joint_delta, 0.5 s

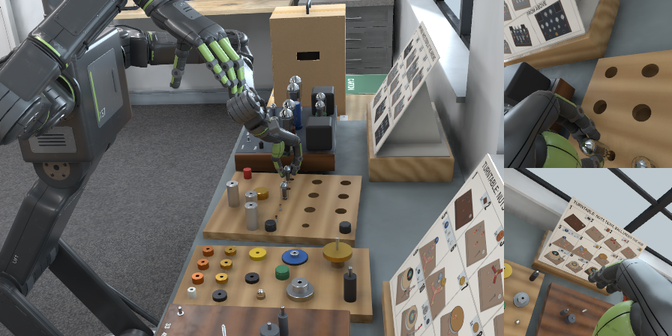R joints 130 65 -85 106 -93 104 -128, 422 -338 453, 0 0 -100, 97 -26 0, 96, tips 15 -12 123, 21 106 124, 4 106 125, -13 107 122, -28 104 102. L joints 83 27 -103 104 47 -95 122, 495 126 71, 1 -1 -100, -77 -64 0, 12, tips 15 -32 124, 24 -60 125, 6 -59 125, -10 -40 61, -21 -40 55. Torso joints 442. Base. Camera 650 -1253 735, -16 89 -42, 99 14 -7

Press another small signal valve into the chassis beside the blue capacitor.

R501499501498500501499500 L596630539616574466432488t501481493i498509497m499510495r500499497l500500497 T499 B500500500
